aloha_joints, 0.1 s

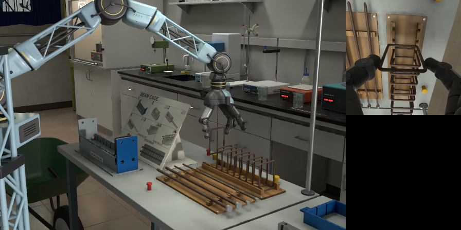R joints 54 54 -13 70 13 58 -22, 466 -733 165, 1 0 -100, 69 -73 1, 76, tips 0 -52 175, 30 112 167, 0 48 178, -30 112 167. Torso joints 608. Base. Camera -1214 -828 621, 96 16 -23, 16 -99 0
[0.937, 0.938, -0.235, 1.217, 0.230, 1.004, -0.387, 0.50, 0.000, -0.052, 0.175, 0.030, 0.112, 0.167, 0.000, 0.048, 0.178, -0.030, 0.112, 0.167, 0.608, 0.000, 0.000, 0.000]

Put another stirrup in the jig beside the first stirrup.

[0.917, 0.836, -0.244, 1.308, 0.217, 1.021, -0.382, 0.40, 0.000, -0.047, 0.175, 0.030, 0.105, 0.171, 0.000, 0.041, 0.177, -0.030, 0.105, 0.171, 0.608, 0.000, 0.000, 0.000]
